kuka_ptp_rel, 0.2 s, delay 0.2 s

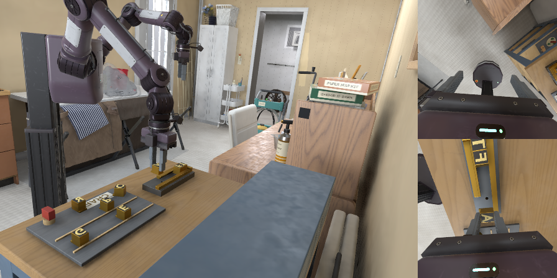R joints -16 134 -27 109 -34 27 -106, 360 -515 88, -1 0 -100, 70 -72 0, 29. L joints 142 6 -126 80 -74 55 155, 510 47 330, 0 0 -100, 0 -100 0, 110. Torso joints 721. Base. Camera 288 -1376 456, 25 92 -29, 97 -24 9

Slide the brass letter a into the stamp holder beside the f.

R: PTP_REL {A1 -0.80, A2 -0.05, A3 0.60, A4 -0.43, A5 -0.13, A6 0.18, A7 0.09}
R: GRIP(18.3)
L: PTP_REL {A1 -0.04, A2 -0.02, A3 -0.06, A4 -0.07, A5 0.02, A6 0.02, A7 -0.06}
